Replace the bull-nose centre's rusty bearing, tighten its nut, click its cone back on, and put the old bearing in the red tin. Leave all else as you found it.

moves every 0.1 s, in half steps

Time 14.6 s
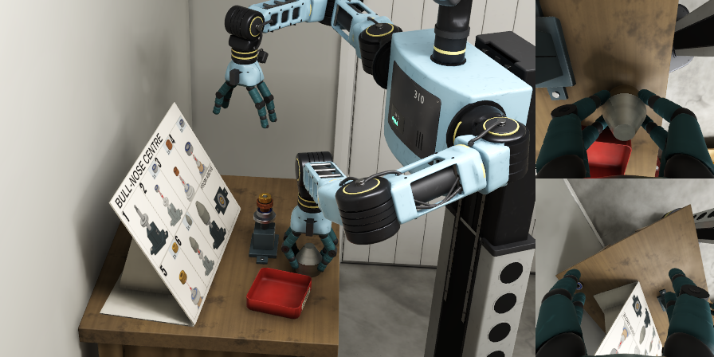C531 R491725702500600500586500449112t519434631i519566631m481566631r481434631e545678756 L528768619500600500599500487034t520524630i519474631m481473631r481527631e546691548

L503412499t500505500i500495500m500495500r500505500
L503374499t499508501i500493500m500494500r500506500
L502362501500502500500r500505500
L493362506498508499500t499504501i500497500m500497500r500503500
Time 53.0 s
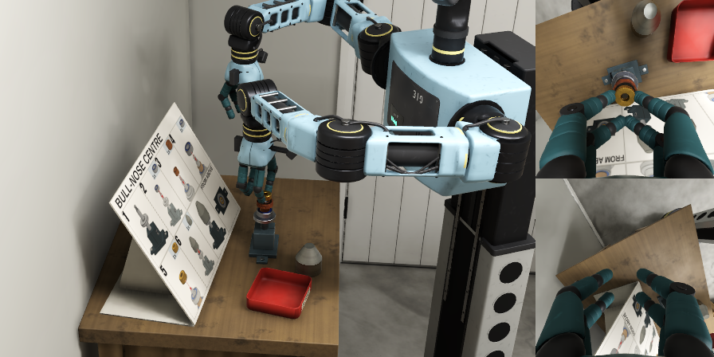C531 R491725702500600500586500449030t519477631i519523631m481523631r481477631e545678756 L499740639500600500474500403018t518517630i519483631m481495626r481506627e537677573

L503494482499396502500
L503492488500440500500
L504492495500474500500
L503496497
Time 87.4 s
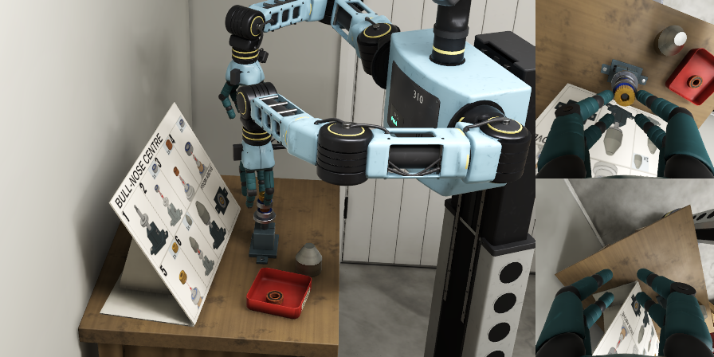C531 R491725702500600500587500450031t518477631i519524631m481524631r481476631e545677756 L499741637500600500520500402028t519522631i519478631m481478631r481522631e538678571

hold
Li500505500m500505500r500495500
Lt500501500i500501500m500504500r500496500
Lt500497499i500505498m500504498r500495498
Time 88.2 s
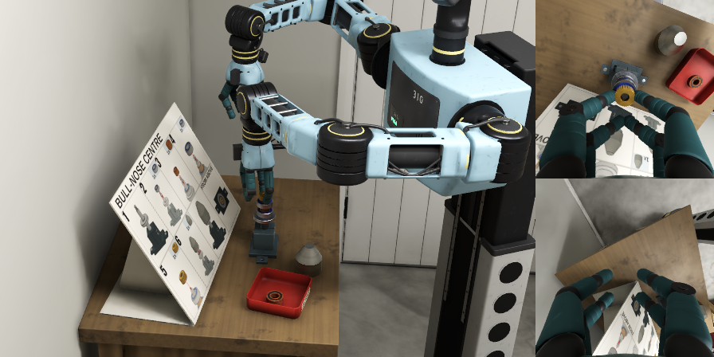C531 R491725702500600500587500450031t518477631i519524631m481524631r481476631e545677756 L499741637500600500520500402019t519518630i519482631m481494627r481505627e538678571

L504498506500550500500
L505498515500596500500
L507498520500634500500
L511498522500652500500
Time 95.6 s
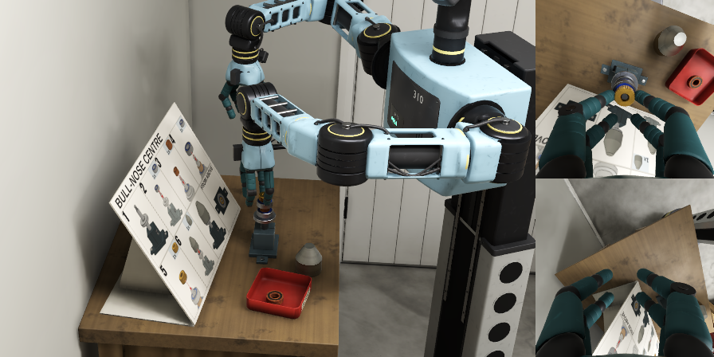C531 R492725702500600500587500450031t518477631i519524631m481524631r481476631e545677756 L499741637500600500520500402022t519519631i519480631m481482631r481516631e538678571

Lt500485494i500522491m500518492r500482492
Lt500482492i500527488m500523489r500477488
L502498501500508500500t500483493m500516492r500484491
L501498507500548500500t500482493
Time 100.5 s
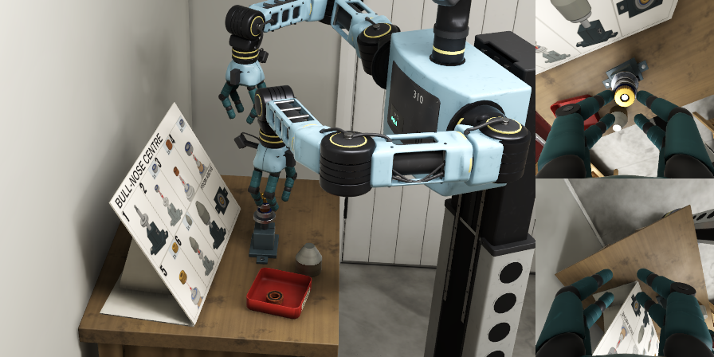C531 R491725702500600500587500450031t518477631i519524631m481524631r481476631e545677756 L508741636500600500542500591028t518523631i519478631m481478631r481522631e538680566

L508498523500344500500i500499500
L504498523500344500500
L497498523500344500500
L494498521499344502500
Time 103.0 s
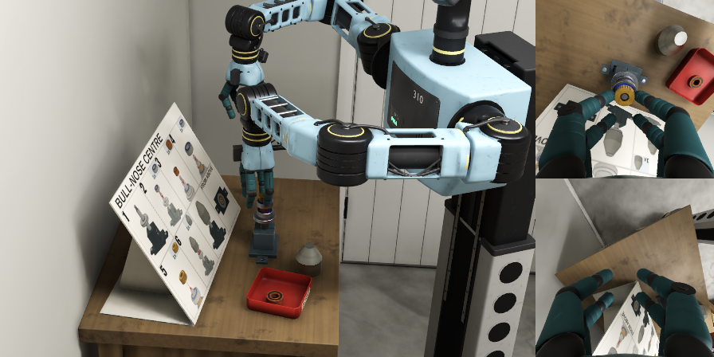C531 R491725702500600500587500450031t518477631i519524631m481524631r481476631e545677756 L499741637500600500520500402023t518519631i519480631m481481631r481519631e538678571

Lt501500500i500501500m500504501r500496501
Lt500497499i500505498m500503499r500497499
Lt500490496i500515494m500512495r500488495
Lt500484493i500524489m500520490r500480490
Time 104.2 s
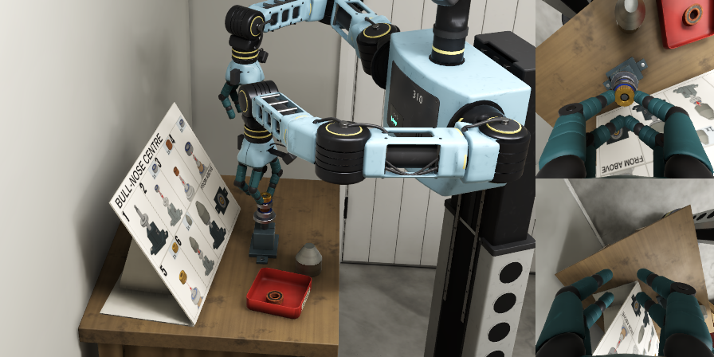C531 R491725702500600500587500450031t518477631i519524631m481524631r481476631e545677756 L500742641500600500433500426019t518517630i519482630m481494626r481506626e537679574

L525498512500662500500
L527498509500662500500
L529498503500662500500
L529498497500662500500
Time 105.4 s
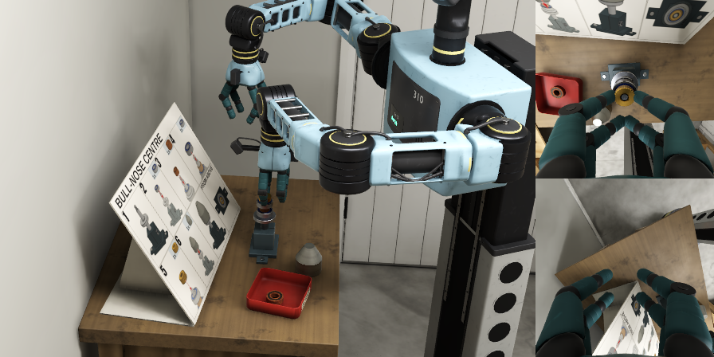C531 R492725702500600500587500450031t518477631i519524631m481524631r481476631e545677756 L508742637500600500524500597019t519517630i519482630m481494626r481506626e538679567

L490498477500662500500
L485498479500662500500
L481498484500662500500
L479498489500662500500
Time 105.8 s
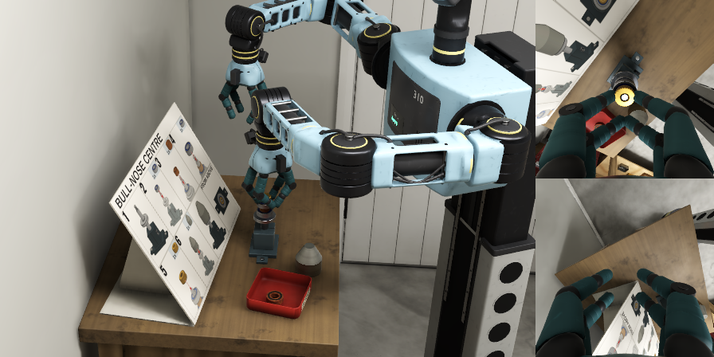C531 R492725702500600500587500450031t518477631i519524631m481524631r481476631e545677756 L506742634500600500590500543019t519517630i519482630m481494626r481506626e539680565

L476498495500662500500
L477498499502662501500
L478498506502662501500
L481498510502654501500
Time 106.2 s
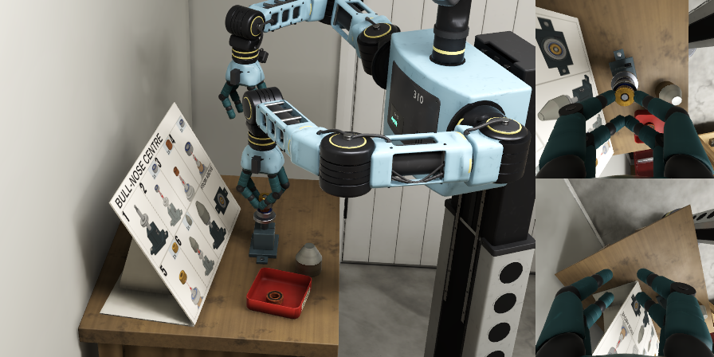C531 R491725702500600500587500450031t518477631i519524631m481524631r481476631e545677756 L502742634500600500590500457019t519517630i519482630m481494626r481506626e538680566

L487498510499612502500
L493498506499564502500
hold
L502498501
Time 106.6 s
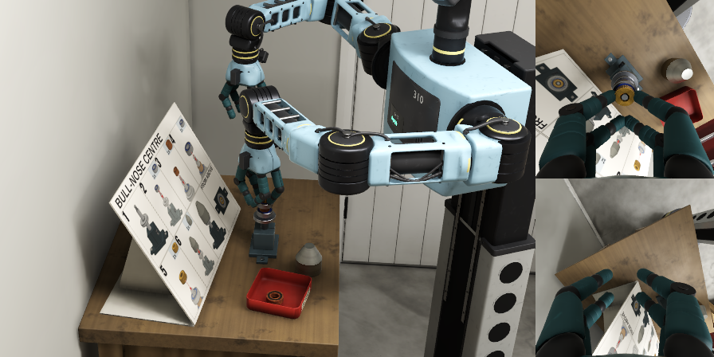C531 R492725702500600500587500450031t518477631i519524631m481524631r481476631e545677756 L500742635500600500568500427019t519517630i519482630m481494626r481506626e538680568

hold
hold
L503498499500496500500t500487496i501520492m500509496r500491496
L503498497500490500500t500496499i500507498m500503499r500497499
L506498496500474500500t500501500i500499500m500499500r500501500
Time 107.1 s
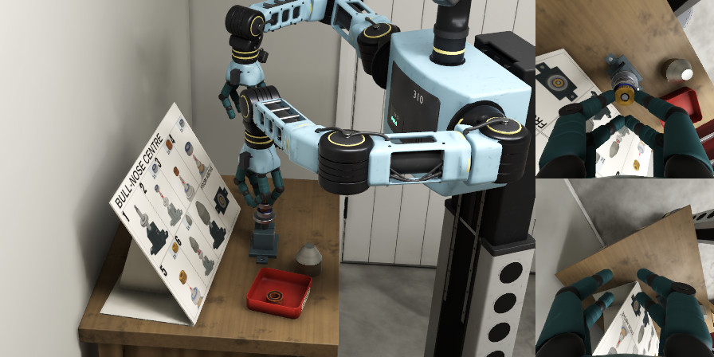C531 R491725702500600500587500450031t518477631i519524631m481524631r481476631e545677756 L500742635500600500570500428020t519518631i519482631m481494627r481506627e538680568

L509498495500454500500t500503500i500497500m500497500r500503500
L514498493502420501500t500503500i500496500m500496500r500504500
L519498490502390501500
L523498492502368501500i500499500
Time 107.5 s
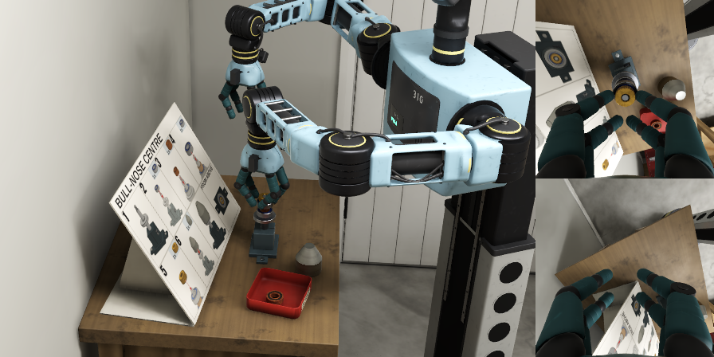C531 R491725702500600500587500450031t518477631i519524631m481524631r481476631e545677756 L502741634499600500594501465027t519521631i519478631m481490627r481510627e538680566

L526500493500358500500m500494502r500506502
L526500500501354498500m500491503r500509503
L526500504500352500500m500491503r500509503
L523498507500352500500t500501500m500493502r500507502
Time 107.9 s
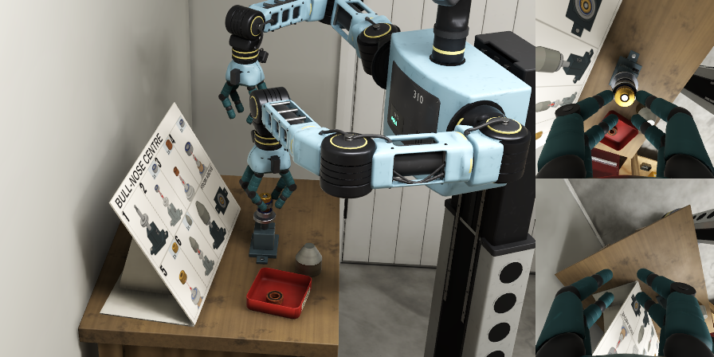C531 R491725702500600500587500450031t518477631i519524631m481524631r481476631e545677756 L506742634500600500591500542027t519522631i519478631m481482630r481518630e539680565

L521498511500352500500m500495501r500505501
L519498516500352500500i500499500
L516498519500352500500r500502501
L511500522500352500500
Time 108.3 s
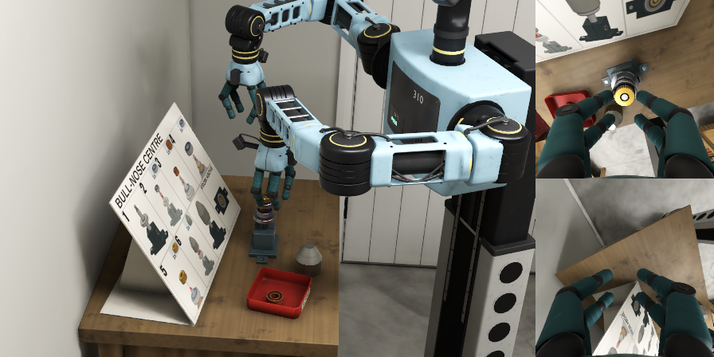C531 R492725702500600500587500450031t518477631i519524631m481524631r481476631e545677756 L508741637500600500532500595029t519522631i519477631m481479630r481522631e538680566

L506500522500352500500
L500500522502352501500m500499501
L496498520499354502500
L492498519499354502500
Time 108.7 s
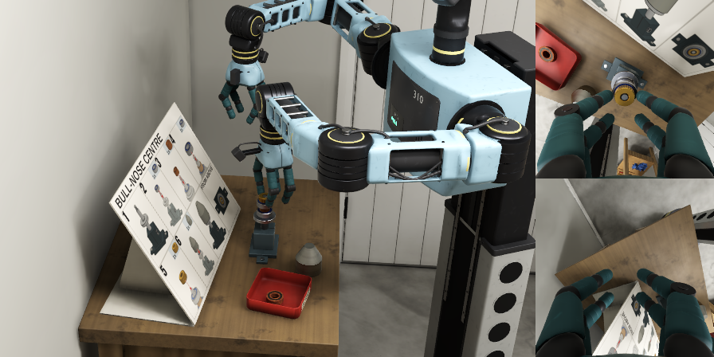C531 R491725702500600500587500450031t518477631i519524631m481524631r481476631e545677756 L508742640500600500454500589029t519523631i519477631m481478631r481522631e538680569

L490498515499360502500
L493498512500398500500
L496498505502440501500
hold
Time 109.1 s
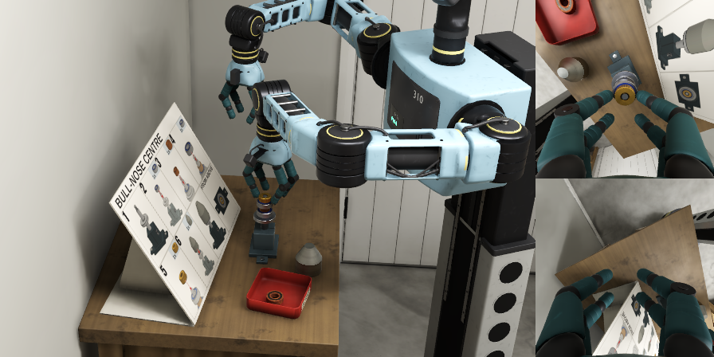C531 R491725702500600500587500450031t518477631i519524631m481524631r481476631e545677756 L506741642500600500415500553029t519523631i519477631m481477631r481522631e537680572

L503500499
L503500499
hold
Lt500495500i500506500m500506500r500495500
Lt500490500i500511500
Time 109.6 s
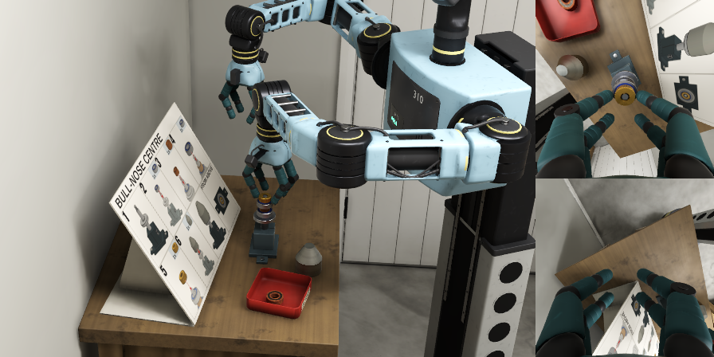C531 R491725702500600500587500450031t518477631i519524631m481524631r481476631e545677756 L506742642500600500414500551027t519522631i519478631m481478631r481521631e537680572

Lm500506500r500495500
Lt500501500i500499500m500506500r500494500
Lt500502499m500505500r500495500
Lt500491497i500513496m500509497r500491497
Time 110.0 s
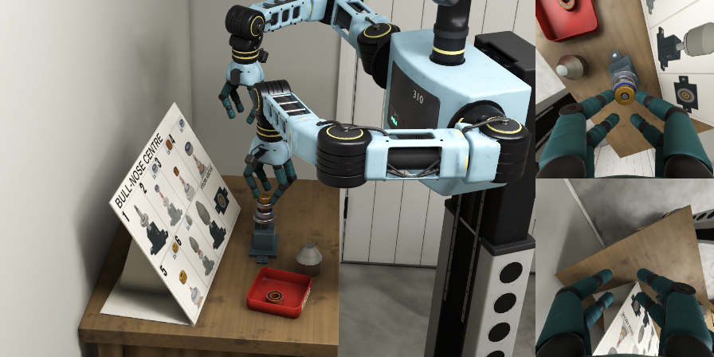C531 R492725702500600500587500450031t518477631i519524631m481524631r481476631e545677756 L506741642500600500414500551024t519520632i519480632m481486631r481515631e537680572

Lt500477491i500531485m500525486r500475486
Lt500468483i500544471m500537472r500464473
L503498497500508500500t500466480i500546466m500533472r500467473
L510498491500548500500t500468482i500545468m500530476r500470477
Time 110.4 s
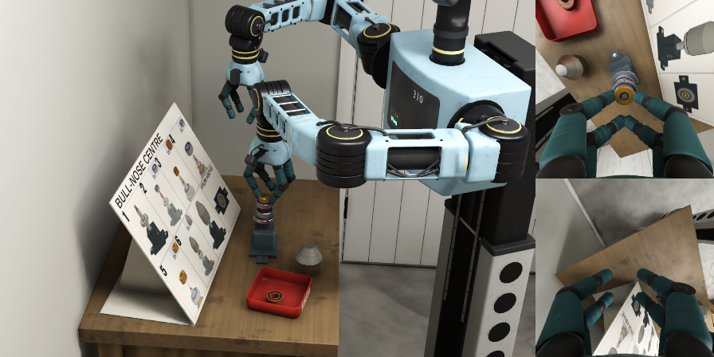C531 R491725702500600500587500450031t518477631i519524631m481524631r481476631e545677756 L506742643500600500414500552018t518517630i519482631m481496627r481505627e537680572

L513498484500596500500
L515498478500632500500
L512498475499650502500
L507498473499658502500
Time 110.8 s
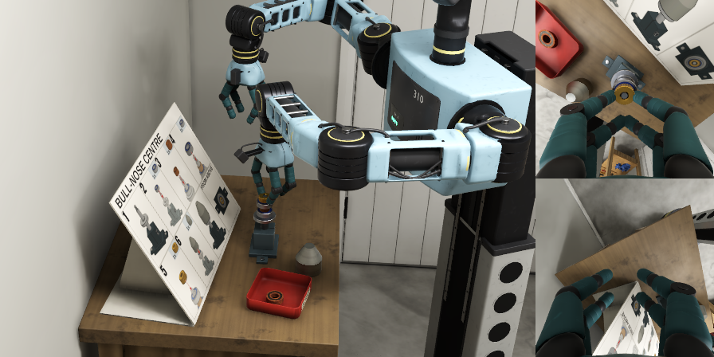C531 R492725702500600500587500450031t518477631i519524631m481524631r481476631e545677756 L508742640500600500457500590018t518516630i519483631m481496627r481505627e538680569

L501498470500660500500
L496498472500660500500
L489498474500660500500
L484498476502662501500
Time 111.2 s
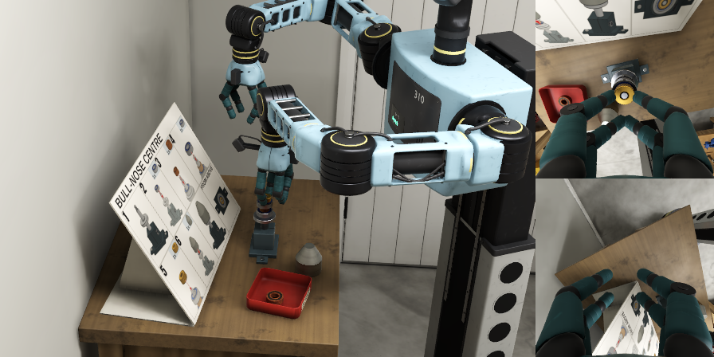C531 R492725702500600500587500450031t518477631i519524631m481524631r481476631e545677756 L509742636500600500541500591017t518516630i519483631m481496627r481505627e538680566

L482498482502656501500
L483498489502628501500
L485498494500594500500
L490500498500568500500
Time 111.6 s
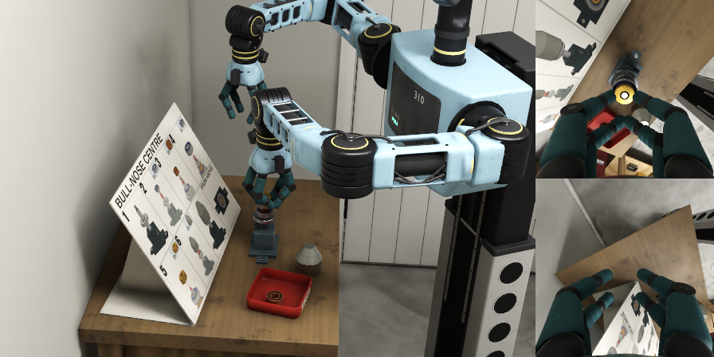C531 R492725702500600500587500450031t518477631i519524631m481524631r481476631e545677756 L506742633500600500592500540017t518516630i519483631m481496627r481505627e539680565

L491500501500556500500
L493500501502552501500
L492500503502550501500t500470483m500529477
L492500503502550501500
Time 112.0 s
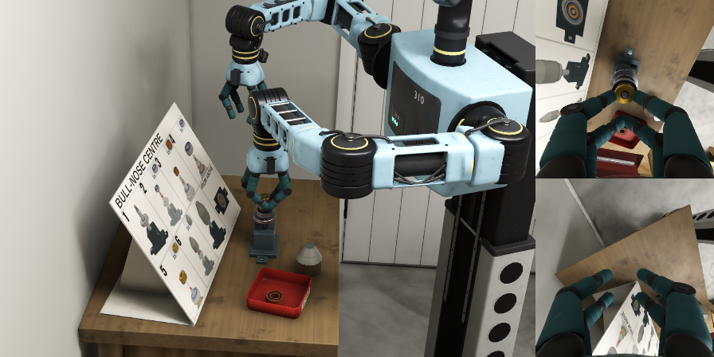C531 R492725701500600500587500450031t518477631i519524631m481524631r481476631e545677756 L505742633500600499599500512017t519516630i519483631m481496627r481505627e539680565

L493500506500548500500
L495500507500540500500
L497500507500532500500
L500500506502524501500
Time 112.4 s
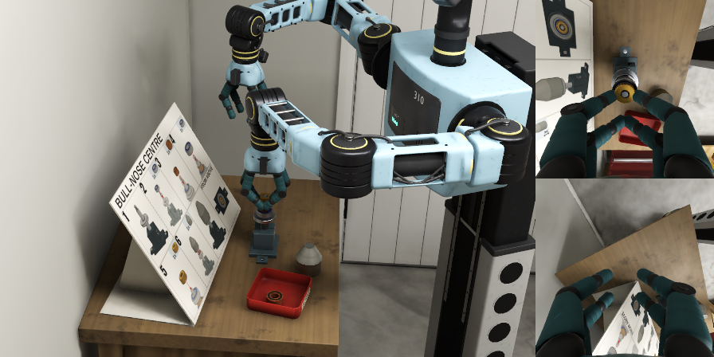C531 R492725701500600500587500450031t518477631i519524631m481524631r481476631e545677756 L503742632500600499600500490017t519517630i519483631m481495627r481505627e538680565

L500500506502522501500
L500500504503520499500
L500498504501520498500
L498500504500528500500
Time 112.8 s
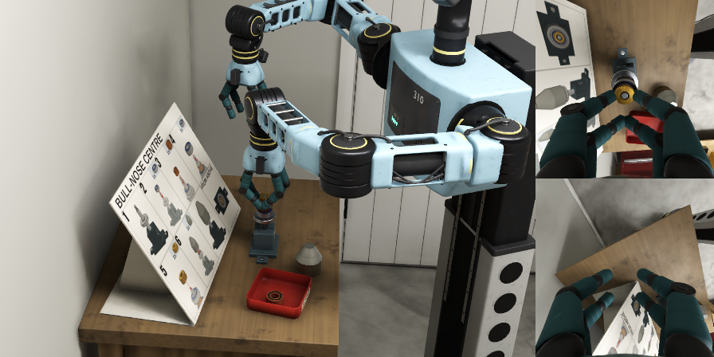C531 R492725702500600500587500450031t518477631i519524631m481524631r481476631e545677756 L503742633500600500598500480017t519517630i519483631m481495627r481505627e538680566

L498500506500534500500
L498500506500534500500
L498500504500530500500
L498500504500524500500
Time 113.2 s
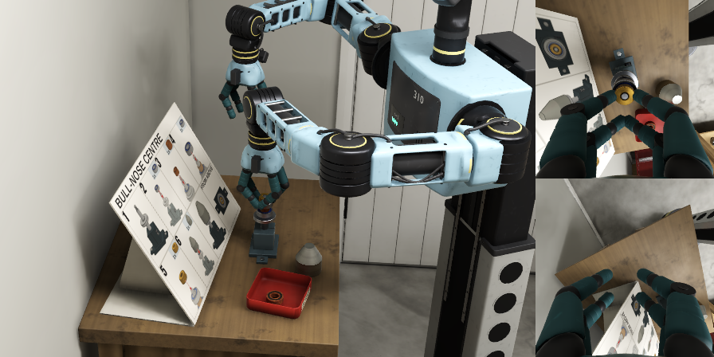C531 R492725702500600500587500450031t518477631i519524631m481524631r481476631e545677756 L502741633500600499594500465017t520517630i519483631m481495627r481505627e538680566

L503500499500496500500
hold
hold
hold
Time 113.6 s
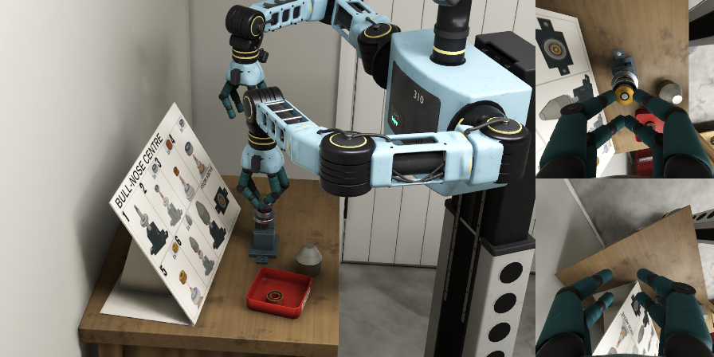C531 R492725702500600500587500450031t518477631i519524631m481524631r481476631e545677756 L502741633500600499594500466017t520517630i519483631m481495627r481505627e538680566

hold
L503498499t499479490i501532482m500521486r500479486
L503494499t500495498i500508497m500505497r500495497
L503480499t500502500i500498500m500498500r500501500
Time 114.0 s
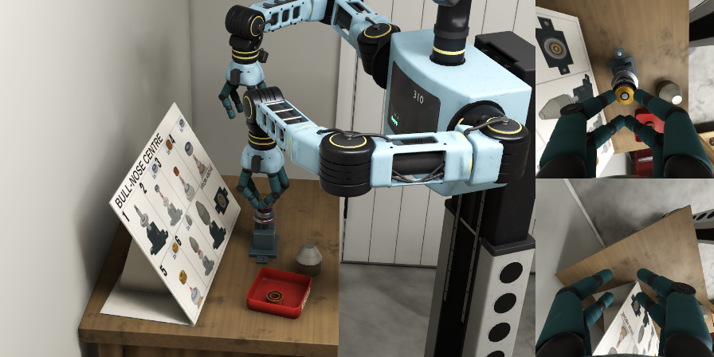C531 R491725702500600500587500450031t518477631i519524631m481524631r481476631e545677756 L502741633500600499594500467020t521518630i519482631m481494627r481506627e538680566

L503464499t500503500i500496500m500497500r500503500
L510448496t499506500i500494500m500491501r500509501
L524444488500502500500t499519500i500482500m500476503r500524503
L554458472500504500500t499520501i500480500m500470504r500530504
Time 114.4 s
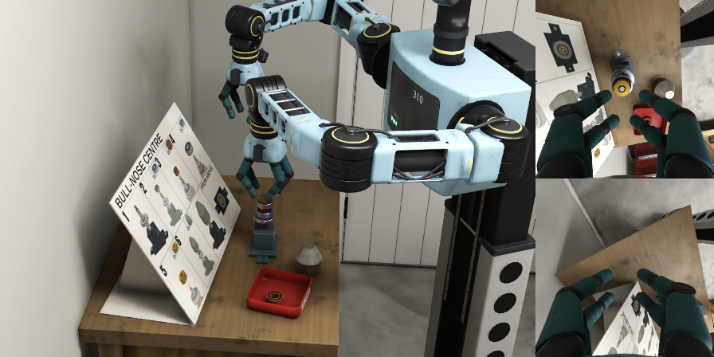C531 R492725702500600500587500450031t518477631i519524631m481524631r481476631e545677756 L504734633500600500594500466043t520531631i519471632m481480630r481520629e539677565

L582480458500506500500t499515500m500475502r500525502
L602508444500508500500m500485501r500515501
L607532440501508498500r500507500
L598562440m500496500
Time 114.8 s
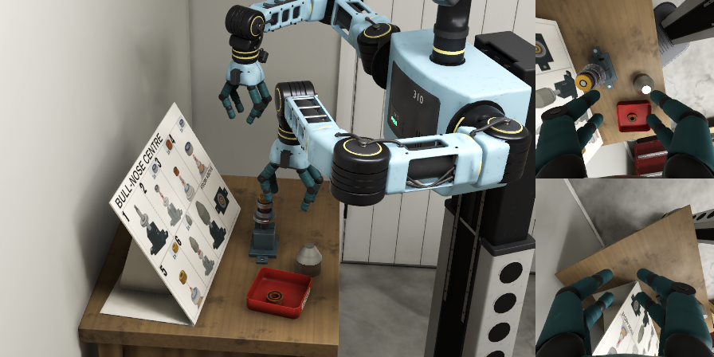C531 R492725702500600500587500450031t518477631i519524631m481524631r481476631e545677756 L518735625499600500593501462065t519541631i519460631m481461631r481539631e542676553

L579584448r500502500
L554600462
L534602475
L519576486
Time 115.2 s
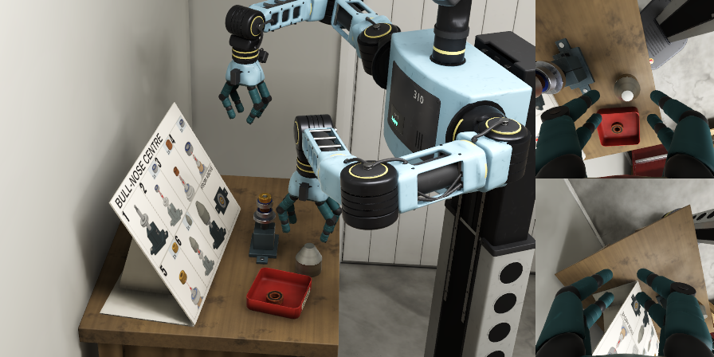C531 R491725702500600500587500450031t518477631i519524631m481524631r481476631e545677756 L527750619500600500592500462065t519541631i519459631m481459631r481541631e546683546

L511544494
hold
hold
hold
hold
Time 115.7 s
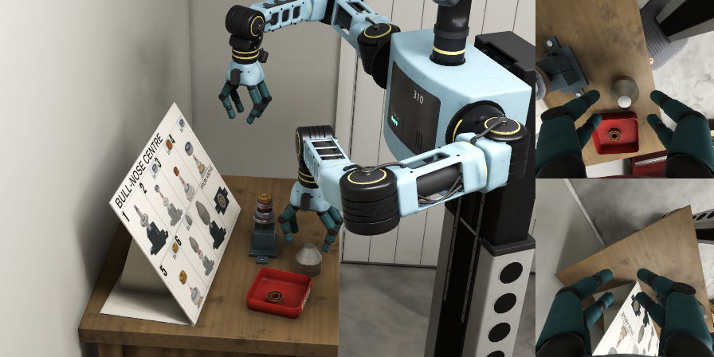C531 R492725702500600500587500450031t518477631i519524631m481524631r481476631e545677756 L527754618500600500592500462065t519541631i519459631m481459631r481541631e546685546

L503528499
L503556499
L503576499
L503576499
